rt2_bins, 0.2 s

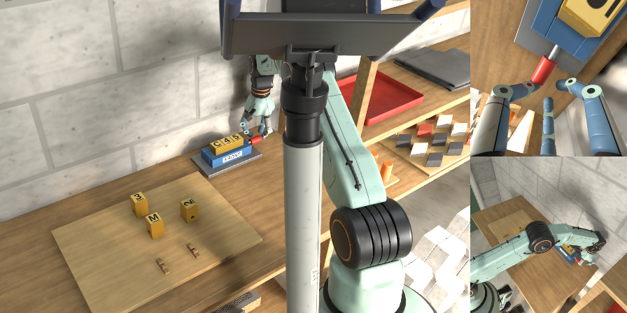R 587 -206 30, 0 0 -100, 100 1 0, 29, tips 0 -23 146, 19 11 146, -20 11 146. Base. Camera -377 557 904, 64 -45 -62, -56 -83 3

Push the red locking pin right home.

0 128 139 129 128 128 128 210 128 125 130 132 130 130 125 130 130 128 128 128
